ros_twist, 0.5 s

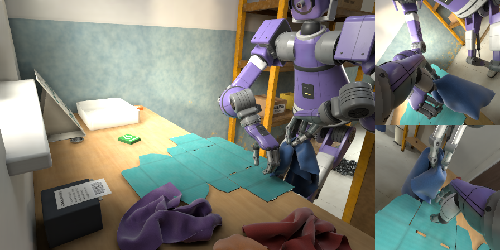R 441 124 780, 0 -1 -100, -2 100 -1, 37, tips 15 21 125, 21 73 125, 4 72 126, -13 74 122. L 365 177 863, 15 -28 -95, 40 90 -20, 0, tips 2 -41 122, 20 -45 124, 10 -54 129, -13 -47 122. Base. Camera 1036 560 1155, -53 -78 -33, -83 55 2

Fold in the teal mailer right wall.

right_twist: {linear: {x: 0.000, y: 0.008, z: 0.004}, angular: {x: 0.00, y: 0.00, z: -0.02}}
right_gripper: {position: 0.037}
right_thumb: {thumb_x: 0.000, thumb_y: 0.000, thumb_z: 0.000}
right_index: {index_x: 0.000, index_y: 0.000, index_z: 0.000}
right_middle: {middle_x: 0.000, middle_y: 0.000, middle_z: 0.000}
right_ring: {ring_x: 0.000, ring_y: 0.000, ring_z: 0.000}
left_twist: {linear: {x: 0.016, y: 0.002, z: 0.019}, angular: {x: 0.00, y: 0.00, z: 0.00}}
left_gripper: {position: 0.000}
left_thumb: {thumb_x: 0.000, thumb_y: 0.000, thumb_z: 0.000}
left_index: {index_x: 0.000, index_y: 0.000, index_z: 0.000}
left_middle: {middle_x: 0.000, middle_y: 0.000, middle_z: 0.000}
left_ring: {ring_x: 0.000, ring_y: 0.000, ring_z: 0.000}
cmd_vel: {linear: {x: 0.000, y: 0.000}, angular: {z: 0.000}}
